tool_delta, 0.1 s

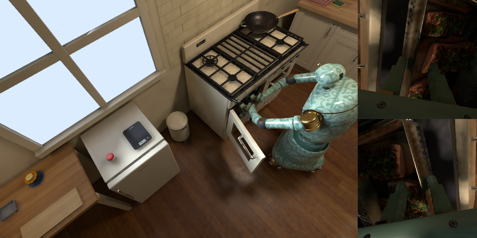R 520 1699 1173, -32 85 42, 53 53 -66, 33. L 404 1700 1073, -33 85 41, -53 -53 67, 34. Base. Camera 2218, -11 85 51, 99 13 0

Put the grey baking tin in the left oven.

R500481507514500500509 L500520507487500500508 B500500500
